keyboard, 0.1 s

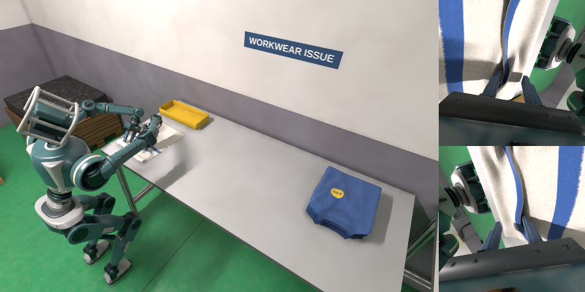R -491 1084 1217, -41 71 -57, 41 70 58, 44. L -616 1088 1301, -39 73 -56, -42 -68 -60, 44. Base. Camera 1923, 0 66 75, 100 0 0

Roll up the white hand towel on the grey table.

R> d1 r1 w2 i2 l2 z3 L> d1 r1 w2 i2 l2 z3
